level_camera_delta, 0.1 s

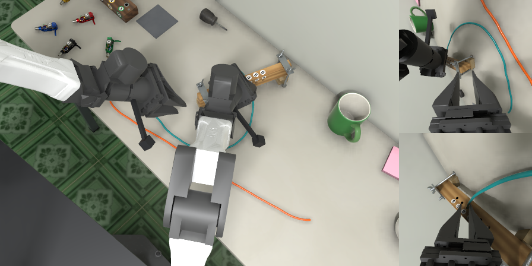R 134 885 498, 37 50 78, -74 67 -8, 17. L -49 838 422, 68 67 30, -64 74 -21, 29. Camera 941, 0 92 39, 100 0 0

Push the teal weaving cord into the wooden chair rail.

R502498500500501500504 L500500500500500500500
